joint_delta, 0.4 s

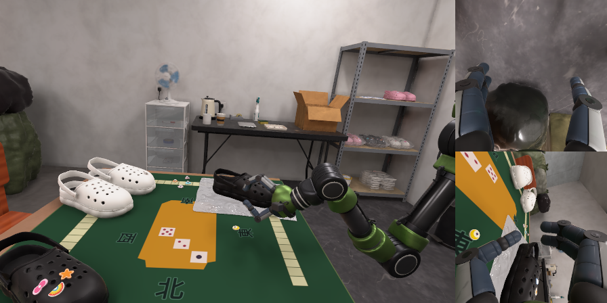R joints -7 17 121 -17 -96 28, 681 -259 867, 90 -43 -10, 3 -17 98, 27, tips 0 -23 130, 12 22 131, -12 21 131. L joints 0 26 45 0 -99 0, 564 221 372, 20 0 -98, -98 0 -20, 126, tips 0 75 145, 12 -74 147, -12 -74 147. Torso joints 336. Camera 777 384 1192, -6 -95 -29, -100 3 8

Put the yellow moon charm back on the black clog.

R525500490447459178501t500499500i500500500m500500500
